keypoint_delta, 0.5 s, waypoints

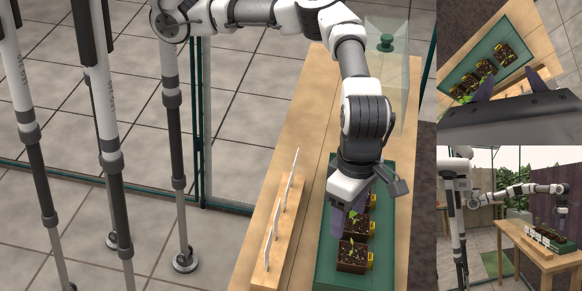R 227 800 779, 1 100 0, -63 1 -78, 66. Base. Camera 958, 0 63 78, 100 0 0

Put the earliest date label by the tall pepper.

R402459528492501445508500553 B500500500
